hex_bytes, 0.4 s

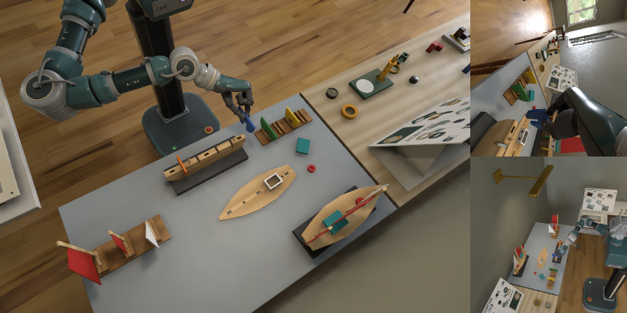R 64 653 463, 39 76 -52, 86 -9 51, 0, tips 15 38 124, 16 54 126, 7 45 63, -10 42 56, -22 42 50. Base. Camera 825, 5 89 45, 100 -6 0

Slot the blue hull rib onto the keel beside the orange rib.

78735C80C800800800FFF800800800800800800800800800800800800800800800800800800
